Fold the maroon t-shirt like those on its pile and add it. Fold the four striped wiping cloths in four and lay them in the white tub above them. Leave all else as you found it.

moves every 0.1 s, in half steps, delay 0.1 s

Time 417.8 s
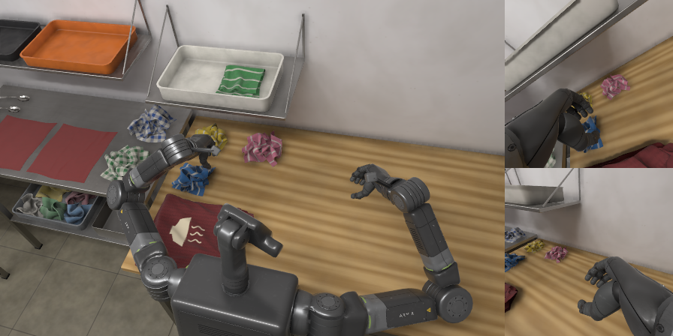C552 R550765433444582516518493598040t515519624i521574625m504574625r488574622l472576610e598786354 L440765469510599507482509402036t515478624i521428626m504428626r487427622l472425610e372772443

L468550520500500504500t500498500i500503500m500503500r500503500l500502500e437504461
L458566527498500506500t501495499i500503499m500502499e423506451
L458566529t500498500i500503500m500503500e435510453
L458568529500500504500t500497500i500502500m500501500r500502500l500502500e447520457
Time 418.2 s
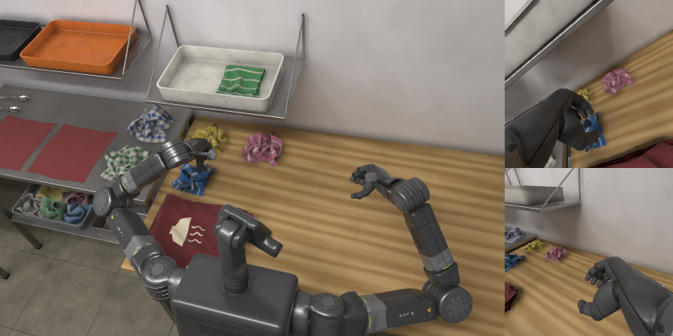C552 R549765432445582516518493598040t515519624i521574625m504574625r488574622l472576610e598786354 L433776473507600506482507402030t515475624i521431625m504430625r487430622l472427610e360773434

L462562525500500504500t500493499i500504500m500502500e459524463
L476540516t500499500i500501500
Lt500501500i500499500m500501500
L498500500
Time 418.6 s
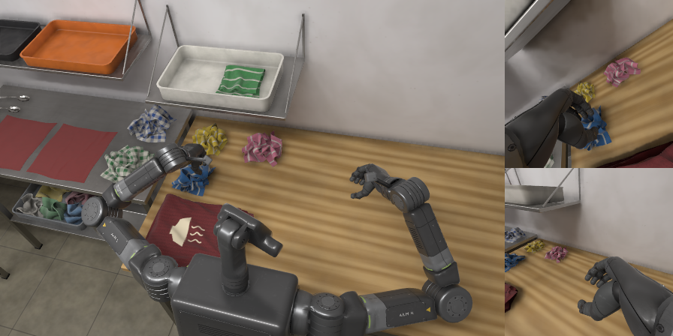C552 R549765433444582516518493598040t515519624i521574625m504574625r488574622l472576610e598786354 L428785477505600506482507402025t515473624i521433625m504432625r487431622l472429610e354776429

Li500499500
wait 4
L502498500
hold
hold
